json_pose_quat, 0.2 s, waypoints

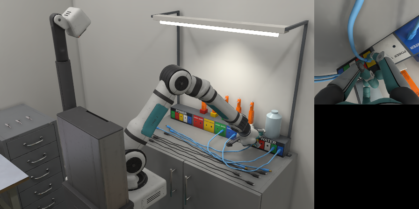R 728 -167 45, 69 5 -72, 72 5 69, 39, tips 0 28 100, 14 -4 147, 16 22 108, -16 22 108, -14 -5 146. Base. Camera -586 -856 875, 63 67 -39, 72 -70 -3
{"arm": {"position": [0.728, -0.167, 0.045], "rotation": [0.255, 0.634, 0.678, 0.272], "gripper": 0.039, "thumb": [0.000, 0.028, 0.100], "index": [0.014, -0.004, 0.147], "middle": [0.016, 0.022, 0.108], "ring": [-0.016, 0.022, 0.108], "little": [-0.014, -0.005, 0.146]}, "base": [0.000, 0.000, 0.000]}

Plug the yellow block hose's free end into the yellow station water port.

{"arm": {"position": [0.724, -0.166, 0.056], "rotation": [0.239, 0.640, 0.683, 0.259], "index": [0.013, -0.004, 0.147], "middle": [0.016, 0.022, 0.109]}}
